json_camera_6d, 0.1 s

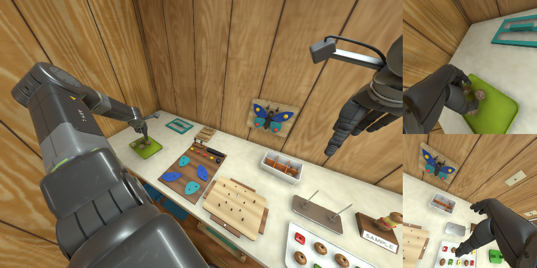R 303 9 302, 1 79 62, 73 -42 53, 96, tips 15 -12 123, 21 106 124, 4 106 125, -13 107 122, -28 104 102. L -335 11 818, 1 79 61, 38 56 -73, 25, tips 15 -19 124, 15 -74 125, 6 -43 74, -10 -41 66, -22 -39 60. Base. Head 47 38. Camera 586, -1 -79 -62
{"right": {"position": [0.303, 0.009, 0.302], "rotation": [-0.682, -0.446, 0.580, 0.731, -0.424, 0.534], "gripper": 0.096, "thumb": [0.015, -0.012, 0.123], "index": [0.021, 0.106, 0.124], "middle": [0.004, 0.106, 0.125], "ring": [-0.013, 0.107, 0.122], "little": [-0.028, 0.104, 0.102]}, "left": {"position": [-0.335, 0.011, 0.818], "rotation": [0.926, -0.239, 0.292, 0.377, 0.564, -0.734], "gripper": 0.025, "thumb": [0.015, -0.019, 0.124], "index": [0.015, -0.074, 0.125], "middle": [0.006, -0.043, 0.074], "ring": [-0.010, -0.041, 0.066], "little": [-0.022, -0.039, 0.060]}, "base": [0.000, 0.000, 0.000], "head": [0.821, 0.655]}

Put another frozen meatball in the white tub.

{"right": {"position": [0.303, 0.009, 0.301], "rotation": [-0.682, -0.447, 0.579, 0.731, -0.423, 0.535], "gripper": 0.096, "thumb": [0.015, -0.012, 0.123], "index": [0.021, 0.106, 0.124], "middle": [0.004, 0.106, 0.125], "ring": [-0.013, 0.107, 0.122], "little": [-0.028, 0.104, 0.102]}, "left": {"position": [-0.340, 0.009, 0.820], "rotation": [0.922, -0.243, 0.301, 0.386, 0.565, -0.729], "gripper": 0.024, "thumb": [0.015, -0.019, 0.124], "index": [0.015, -0.074, 0.125], "middle": [0.006, -0.043, 0.075], "ring": [-0.010, -0.041, 0.066], "little": [-0.022, -0.039, 0.060]}, "base": [0.000, 0.000, 0.000], "head": [0.821, 0.655]}
